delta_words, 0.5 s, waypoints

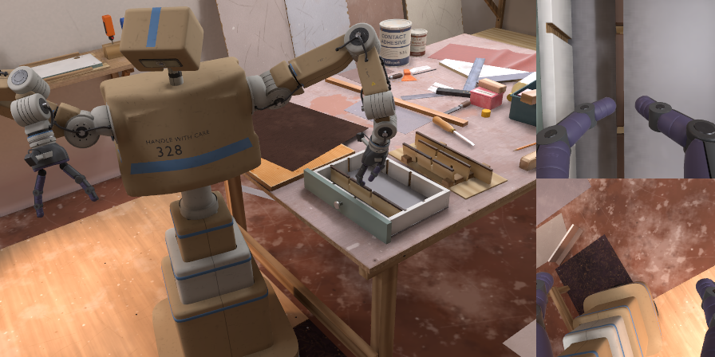R -543 678 1071, 23 90 -37, -97 25 2, 126, tips 0 -74 146, 0 74 147. L 242 895 1438, -15 95 29, 82 -4 57, 17, tips 0 17 146, 0 -17 147. Base. Camera 981, -4 52 86, 100 8 0

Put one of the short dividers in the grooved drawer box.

R right 0 tipaway 0 L right 84 up 31 away 58 tipnear 12 cw 2 tipright 10t500500500i500500500 B500500500
